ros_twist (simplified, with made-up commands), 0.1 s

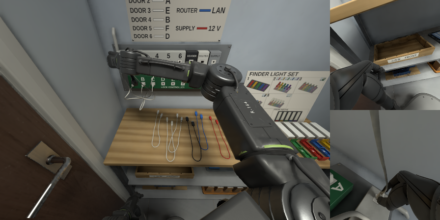R 722 -71 1155, 89 -41 -21, 42 91 0, 2, tips 14 27 104, 14 46 105, 6 38 53, -8 36 47, -18 35 43. L 264 17 661, -23 -32 -92, -97 13 20, 81, tips 13 10 103, 18 -89 104, 3 -90 105, -11 -90 102, -24 -88 86. Base. Head -24 40. Camera 129 -34 1325, 70 -31 -64, -41 -91 0

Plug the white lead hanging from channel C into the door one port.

right_twist: {linear: {x: 0.017, y: -0.012, z: -0.010}, angular: {x: 0.00, y: 0.00, z: 0.00}}
right_gripper: {position: 0.000}
right_thumb: {thumb_x: 0.005, thumb_y: 0.016, thumb_z: -0.010}
right_index: {index_x: 0.005, index_y: -0.016, index_z: -0.011}
right_middle: {middle_x: 0.000, middle_y: 0.000, middle_z: 0.000}
right_ring: {ring_x: 0.000, ring_y: 0.000, ring_z: 0.000}
right_little: {little_x: 0.000, little_y: 0.000, little_z: 0.000}
left_twist: {linear: {x: 0.000, y: 0.000, z: 0.000}, angular: {x: 0.00, y: 0.00, z: 0.00}}
left_gripper: {position: 0.081}
left_thumb: {thumb_x: 0.000, thumb_y: 0.000, thumb_z: 0.000}
left_index: {index_x: 0.000, index_y: 0.000, index_z: 0.000}
left_middle: {middle_x: 0.000, middle_y: 0.000, middle_z: 0.000}
left_ring: {ring_x: 0.000, ring_y: 0.000, ring_z: 0.000}
left_little: {little_x: 0.000, little_y: 0.000, little_z: 0.000}
cmd_vel: {linear: {x: 0.000, y: 0.000}, angular: {z: 0.00}}
head: {pan: 0.00, tilt: 0.00}
